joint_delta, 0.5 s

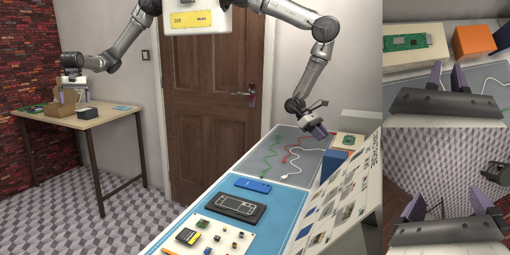R joints 12 41 -13 101 42 -91 142, 474 -395 278, 17 3 -98, 81 -57 12, 94. L joints 1 69 -89 91 -20 -71 -12, 117 604 101, 35 70 -62, 90 -44 0, 24. Torso joints 677. Base. Camera 1325 576 523, -85 -41 -32, -42 91 -5

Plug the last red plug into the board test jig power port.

L490529444564207506415500
